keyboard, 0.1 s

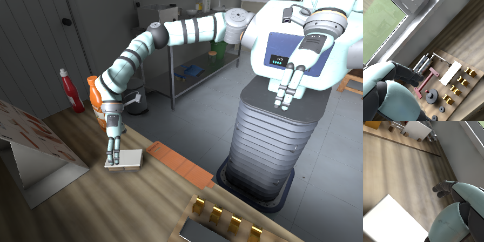R -201 449 427, 0 100 -1, 4 -1 -100, 81, tips 13 -31 89, 18 110 90, 3 111 91. L 217 207 345, 0 100 0, 61 0 80, 81, tips 13 10 103, 18 -89 104, 3 -90 105. Camera 1258, -1 63 78, 100 2 0

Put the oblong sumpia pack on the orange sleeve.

R> f2 thumb 0 2 2 index -1 -2 2 middle 0 -2 1
